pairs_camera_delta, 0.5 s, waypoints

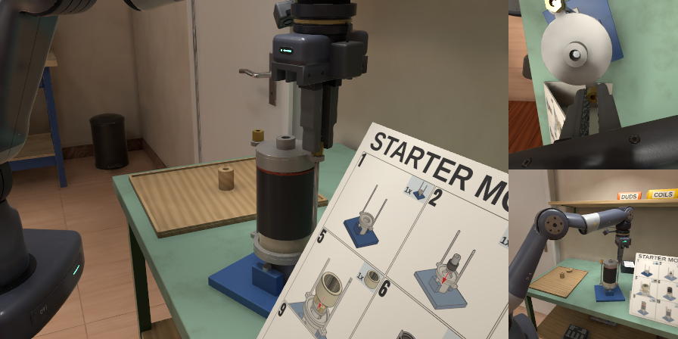R 75 -36 570, 1 94 35, 73 -24 63, 12. Camera 394, -1 -94 -35

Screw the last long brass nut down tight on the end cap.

position x=-1 y=+1 z=+0 rotation rx=+0.2 ry=+62.0 rz=+23.4 grip=-12
